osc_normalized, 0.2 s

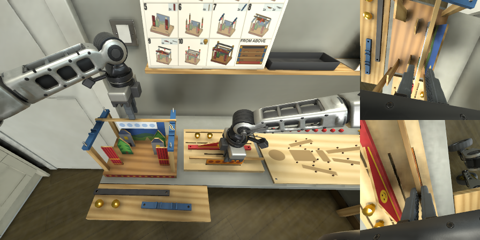R 364 -227 83, 0 0 -100, -99 14 0, 7. L 482 110 257, -1 0 -100, 99 -13 -1, 22. Base. Head -7 47. Camera 119 -10 592, 68 -8 -73, -12 -99 0

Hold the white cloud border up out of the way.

[0.001, -0.003, -0.014, 0.000, 0.000, 0.000, 1.00, 0.010, 0.000, -0.012, 0.000, 0.000, 0.000, 0.60, 0.000, 0.000, 0.000, 0.000, 0.000]
